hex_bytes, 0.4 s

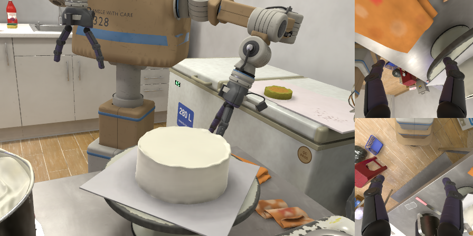R -273 207 930, 0 100 0, 95 0 -30, 126, tips 0 -74 146, 0 74 147. L 117 339 746, -35 92 -18, -5 -21 -98, 126, tips 0 74 146, 0 -74 147. Camera 1281, 3 37 93, 100 -7 0

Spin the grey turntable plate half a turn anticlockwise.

8008018008008007FF00080080080080080080044275191C8BB748840133800800800800800800
